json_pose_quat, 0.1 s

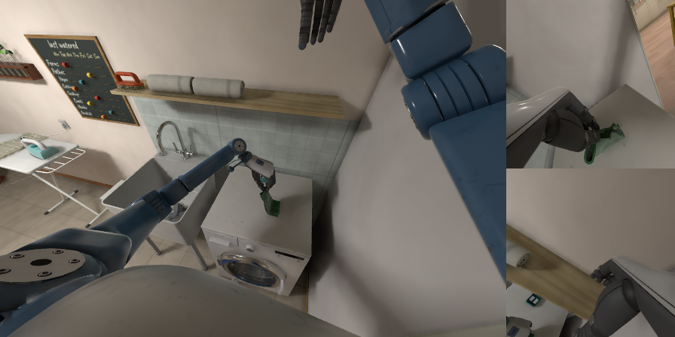R 828 102 816, 0 0 -100, 100 0 0, 136, tips 21 -16 175, 30 148 177, 6 149 178, -18 150 173, -40 147 146. L 739 180 177, 1 -14 -99, -8 99 -14, 0, tips 23 -56 178, 31 -76 180, 5 -70 179, -18 -70 173, -39 -73 155. Camera 140 32 869, 70 25 -67, 34 -94 0
{"right": {"position": [0.828, 0.102, 0.816], "rotation": [0.000, 0.707, 0.707, -0.001], "gripper": 0.136, "thumb": [0.021, -0.016, 0.175], "index": [0.030, 0.148, 0.177], "middle": [0.006, 0.149, 0.178], "ring": [-0.018, 0.150, 0.173], "little": [-0.040, 0.147, 0.146]}, "left": {"position": [0.739, 0.180, 0.177], "rotation": [0.004, -0.038, 0.997, -0.071], "gripper": 0.000, "thumb": [0.023, -0.056, 0.178], "index": [0.031, -0.076, 0.180], "middle": [0.005, -0.070, 0.179], "ring": [-0.018, -0.070, 0.173], "little": [-0.039, -0.073, 0.155]}}

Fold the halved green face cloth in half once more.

{"left": {"position": [0.736, 0.207, 0.158], "rotation": [0.003, -0.038, 0.997, -0.069], "gripper": 0.001, "thumb": [0.026, -0.094, 0.161], "index": [0.028, -0.053, 0.170], "middle": [0.006, -0.060, 0.173], "ring": [-0.018, -0.071, 0.173]}}
